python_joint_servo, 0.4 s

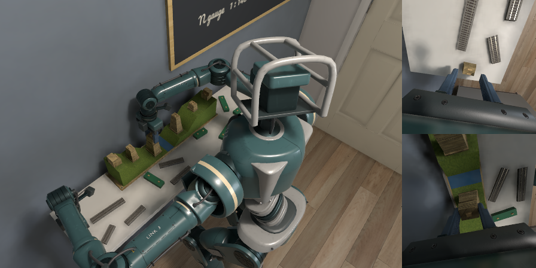R joints 94 -4 -98 70 96 -84 -17, 463 92 104, 0 0 -100, -100 0 0, 40. L joints 113 91 -123 101 -92 81 -84, 357 510 58, 0 0 -100, -100 7 0, 50. Torso joints 328. Base. Camera -199 566 1034, 42 -51 -75, -74 -67 3
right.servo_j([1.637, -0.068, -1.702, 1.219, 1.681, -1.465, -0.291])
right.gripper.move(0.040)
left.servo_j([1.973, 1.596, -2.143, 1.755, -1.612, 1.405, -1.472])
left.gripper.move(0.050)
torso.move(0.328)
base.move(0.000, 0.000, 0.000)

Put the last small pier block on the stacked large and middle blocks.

right.servo_j([1.613, -0.070, -1.714, 1.219, 1.662, -1.449, -0.287])
right.gripper.move(0.030)
left.servo_j([1.972, 1.594, -2.144, 1.752, -1.611, 1.404, -1.473])
